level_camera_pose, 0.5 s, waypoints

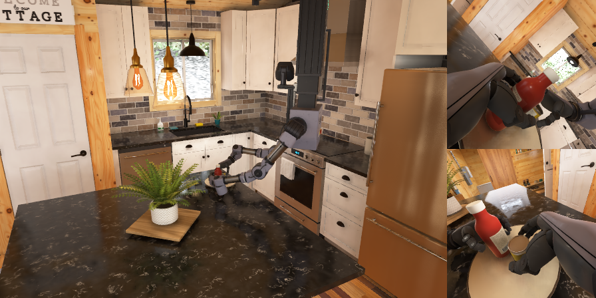R -16 896 2283, -8 66 -74, -99 0 11, 60, tips 15 9 124, 24 84 126, 5 84 125, -14 83 122, -35 82 110. L -45 879 2210, 37 4 93, 93 6 -37, 72, tips 15 -3 124, 24 -90 126, 5 -89 125, -15 -91 122, -37 -89 109. Base. Camera 960, 0 29 96, 100 1 0
R496724821492566426401500511060t500500500i500500500m500500500r500500500l500500500 L489720803537504593593506463072t500500500i500500500m500500500r500500500l500500500 B500500500

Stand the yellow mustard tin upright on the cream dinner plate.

R496720825491566426401500511064t500497500i500503500m500502500r500504500l499505500 L487718798537505593593505463078t500504500i500496500m500495500r500497500l499496498
